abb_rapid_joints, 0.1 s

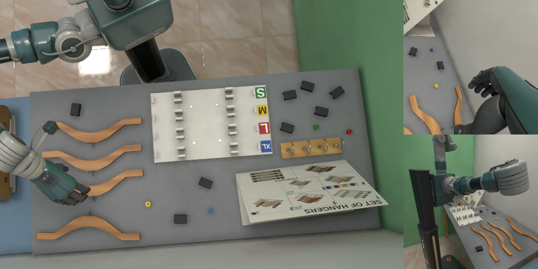R joints 40 109 -23 123 108 -60 7, 400 -336 1150, 0 1 -100, 95 31 0, 68, tips 15 6 124, 21 89 126, 4 89 125, -12 86 122, -27 92 108. Torso joints 710. Base. Camera 565 -24 2119, -12 6 -99, 46 89 -1
MoveAbsJ [40.1,108.8,-23.4,122.5,108.0,-60.4,6.7], vmax, fine, tool0;
g_MoveTo 68.0;
Set_thumb [15.2,5.7,124.4];
Set_index [21.0,88.8,125.7];
Set_middle [4.0,88.5,125.4];
Set_ring [-12.5,86.3,121.7];
Set_little [-27.4,91.6,108.3];
Set_torso [709.9];
Set_base [0.0,0.0,0.0];

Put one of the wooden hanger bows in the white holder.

MoveAbsJ [43.9,107.1,-30.6,120.1,112.7,-59.4,-7.9], vmax, fine, tool0;
g_MoveTo 60.2;
Set_thumb [15.1,9.6,124.5];
Set_index [21.0,85.4,125.7];
Set_middle [4.0,85.2,125.3];
Set_ring [-12.5,83.7,121.7];
Set_little [-27.3,86.0,109.2];
Set_base [-0.2,0.1,0.0];
